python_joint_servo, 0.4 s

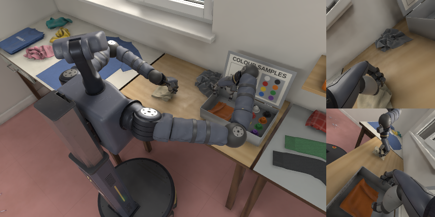R joints 63 57 -52 82 107 -88 -66, 533 -311 128, 0 0 -100, 5 100 0, 59, tips 15 10 125, 24 84 126, 6 84 125, -10 40 66, -21 39 59. L joints 84 19 -104 110 41 -79 100, 494 -10 34, 0 -2 -100, -100 4 0, 0, tips 16 -50 120, 23 -55 125, 5 -48 121, -10 -43 56, -22 -42 51. Torso joints 601. Base. Camera -259 -649 1006, 47 47 -75, 61 -79 -11
right.servo_j([1.097, 0.992, -0.905, 1.428, 1.872, -1.530, -1.153])
right.gripper.move(0.059)
right.move_thumb(0.015, 0.010, 0.125)
right.move_index(0.024, 0.084, 0.126)
right.move_middle(0.006, 0.084, 0.125)
right.move_ring(-0.010, 0.040, 0.066)
right.move_little(-0.021, 0.039, 0.059)
left.servo_j([1.464, 0.332, -1.821, 1.923, 0.709, -1.385, 1.740])
left.gripper.move(0.000)
left.move_thumb(0.016, -0.050, 0.120)
left.move_index(0.023, -0.055, 0.125)
left.move_middle(0.005, -0.048, 0.121)
left.move_ring(-0.010, -0.043, 0.056)
left.move_little(-0.022, -0.042, 0.051)
torso.move(0.601)
base.move(0.000, 0.000, 0.000)

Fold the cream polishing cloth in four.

right.move_index(0.024, 0.083, 0.126)
right.move_middle(0.006, 0.084, 0.126)
left.servo_j([1.476, 0.341, -1.809, 1.934, 0.725, -1.393, 1.730])
left.move_thumb(0.019, -0.065, 0.112)
left.move_index(0.021, -0.042, 0.120)
left.move_middle(0.005, -0.045, 0.120)
left.move_ring(-0.010, -0.042, 0.056)
left.move_little(-0.021, -0.041, 0.052)
base.move(0.000, 0.000, -0.001)
